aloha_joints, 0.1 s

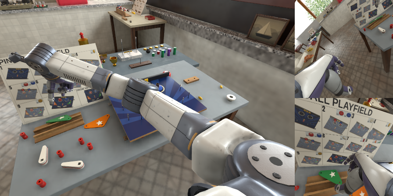R joints 77 9 -56 58 40 -92 84, 728 -60 931, -3 34 -94, 74 -63 -25, 46, tips 15 5 124, 15 88 125, 6 44 74, -10 40 66, -21 39 60. L joints -35 71 65 127 84 -86 14, 383 439 1006, 0 0 -100, -99 10 0, 46, tips 15 -5 124, 15 -89 125, 6 -44 75, -10 -40 66, -21 -39 60. Torso joints 613. Base. Head -39 40. Camera 116 -53 1334, 59 -49 -65, -64 -77 0
[-0.603, 1.237, 1.126, 2.217, 1.462, -1.505, 0.253, 0.48, 0.015, -0.005, 0.124, 0.015, -0.089, 0.125, 0.006, -0.044, 0.075, -0.010, -0.040, 0.066, -0.021, -0.039, 0.060, 1.337, 0.152, -0.983, 1.016, 0.701, -1.609, 1.458, 0.48, 0.015, 0.005, 0.124, 0.015, 0.088, 0.125, 0.006, 0.044, 0.074, -0.010, 0.040, 0.066, -0.021, 0.039, 0.060, 0.613, 0.000, 0.000, 0.000, -0.689, 0.704]

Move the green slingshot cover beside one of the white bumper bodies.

[-0.603, 1.234, 1.125, 2.217, 1.461, -1.504, 0.251, 0.47, 0.014, -0.005, 0.124, 0.015, -0.089, 0.125, 0.006, -0.044, 0.074, -0.010, -0.041, 0.066, -0.021, -0.039, 0.060, 1.267, 0.156, -1.017, 1.005, 0.675, -1.521, 1.479, 0.48, 0.015, 0.005, 0.124, 0.015, 0.088, 0.125, 0.006, 0.044, 0.074, -0.010, 0.040, 0.066, -0.021, 0.039, 0.059, 0.614, 0.000, 0.000, 0.000, -0.689, 0.703]
